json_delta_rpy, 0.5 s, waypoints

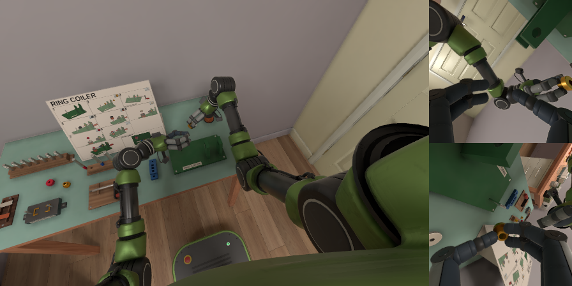R 621 -88 136, -17 78 -61, -57 42 70, 8, tips 0 -12 128, 12 13 130, -12 13 131. L 516 -60 213, 0 -100 0, 84 0 -54, 34, tips 0 26 129, 12 -25 130, -12 -25 130. Base. Camera 101 -23 792, 51 -17 -84, -32 -95 0

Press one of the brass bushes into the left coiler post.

{"right": {"position": {"x": -91.3, "y": -8.0, "z": 67.4}, "rotation": {"roll": 28.3, "pitch": 21.0, "yaw": -11.4}, "grip": 0.00, "thumb": {"thumb_x": 0.0, "thumb_y": 4.0, "thumb_z": -1.0}, "index": {"index_x": 0.0, "index_y": -5.0, "index_z": -3.0}, "middle": {"middle_x": 0.0, "middle_y": -5.0, "middle_z": -3.0}}, "left": {"position": {"x": -0.2, "y": -0.1, "z": 0.1}, "thumb": {"thumb_x": 0.0, "thumb_y": 0.2, "thumb_z": 0.1}, "index": {"index_x": 0.0, "index_y": -0.1, "index_z": -0.4}, "middle": {"middle_x": 0.0, "middle_y": -0.1, "middle_z": -0.4}}, "base": {"forward": 0.2, "left": -0.1, "turn_left": 0.0}}
